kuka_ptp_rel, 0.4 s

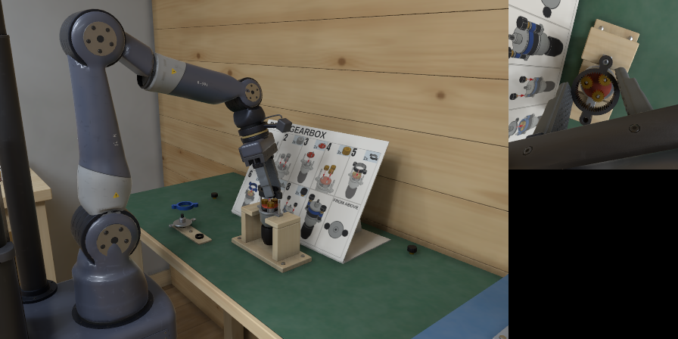R joints 3 7 99 -16 63 -123, 429 -74 164, 18 -25 -95, -82 -58 -1, 51. Torso joints 378. Base. Camera -193 -830 492, 58 77 -28, 80 -60 -1

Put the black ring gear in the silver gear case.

PTP_REL {A1 0.06, A2 0.45, A3 0.87, A4 -0.17, A5 -1.28, A6 0.34}
GRIP(40.9)
